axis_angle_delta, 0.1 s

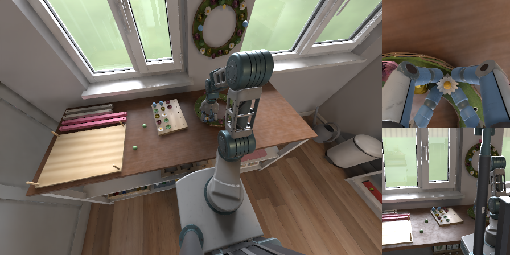R 508 -71 826, 0 0 -100, 84 55 0, 26, tips 0 -21 156, 24 0 155, 0 24 156, -21 0 156. Base. Camera 11 148 1490, 56 -12 -82, -21 -98 0

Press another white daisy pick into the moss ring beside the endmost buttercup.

position: 0.0 0.0 -0.2; rotation: -0.99 -0.11 -0.04 0.1; gripper: 1.2; thumb: 0.0 0.6 -0.2; index: -0.8 0.0 -0.3; middle: 0.0 -0.9 -0.4; ring: 0.9 0.0 -0.4
base: 0.0 0.0 0.0
